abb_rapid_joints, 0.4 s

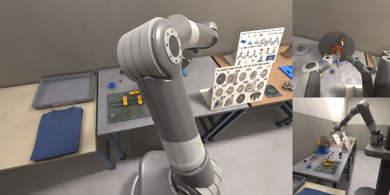R joints -50 34 -77 110 85 44 -23, 749 -82 1240, 80 0 -60, 21 -94 28, 26, tips 0 -26 176, 30 122 160, 0 23 178, -30 124 157. Torso joints 834. Base. Head 0 54. Camera 13 157 1694, 59 0 -81, 0 -100 0
MoveAbsJ [-50.3,34.2,-77.4,110.4,85.1,43.6,-23.3], vmax, fine, tool0;
g_MoveTo 25.5;
Set_thumb [0.0,-25.6,175.9];
Set_index [30.3,121.8,159.6];
Set_middle [0.0,23.2,178.5];
Set_ring [-30.3,124.1,157.1];
Set_torso [834.4];
Set_base [0.0,0.0,0.0];
Set_head [-0.1,53.9];

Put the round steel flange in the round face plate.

MoveAbsJ [-50.3,34.2,-77.5,110.2,84.5,43.7,-22.8], vmax, fine, tool0;
g_MoveTo 31.1;
Set_thumb [0.0,-29.6,177.9];
Set_index [30.3,122.7,158.7];
Set_middle [0.0,27.2,179.5];
Set_ring [-30.3,123.1,159.1];
Set_base [-0.1,0.0,0.0];
